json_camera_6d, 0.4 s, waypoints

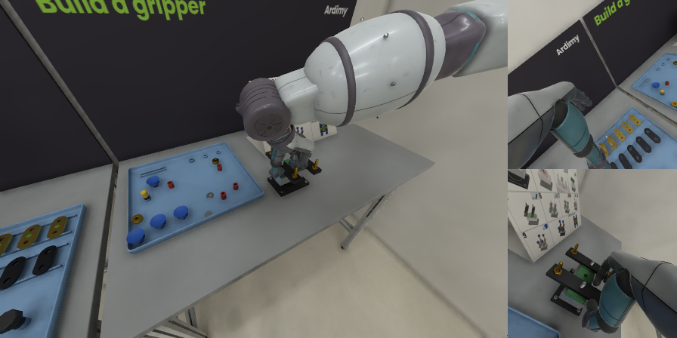R 105 9 510, -2 73 68, 88 -31 36, 19, tips 24 30 133, 26 85 135, 9 55 81. L -618 -12 140, 0 75 67, 26 64 -72, 119, tips 21 14 152, 30 -130 154, 6 -130 154. Base. Head -15 42. Camera 441, 0 -75 -67
{"right": {"position": [0.105, 0.009, 0.510], "rotation": [-0.474, -0.608, 0.637, 0.880, -0.308, 0.360], "gripper": 0.019, "thumb": [0.024, 0.030, 0.133], "index": [0.026, 0.085, 0.135], "middle": [0.009, 0.055, 0.081]}, "left": {"position": [-0.618, -0.012, 0.140], "rotation": [0.966, -0.171, 0.192, 0.257, 0.645, -0.720], "gripper": 0.119, "thumb": [0.021, 0.014, 0.152], "index": [0.030, -0.130, 0.154], "middle": [0.006, -0.130, 0.154]}, "base": [0.000, 0.000, 0.000], "head": [-0.260, 0.728]}

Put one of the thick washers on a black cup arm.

{"right": {"position": [0.096, -0.017, 0.486], "rotation": [-0.489, -0.601, 0.632, 0.872, -0.323, 0.367], "gripper": 0.018, "thumb": [0.024, 0.032, 0.133], "index": [0.025, 0.085, 0.135], "middle": [0.008, 0.055, 0.093]}, "left": {"position": [-0.618, -0.012, 0.140], "rotation": [0.966, -0.171, 0.192, 0.257, 0.643, -0.721], "gripper": 0.119, "thumb": [0.021, 0.014, 0.152], "index": [0.030, -0.130, 0.154], "middle": [0.006, -0.130, 0.154]}, "base": [0.000, 0.000, 0.000], "head": [-0.258, 0.727]}
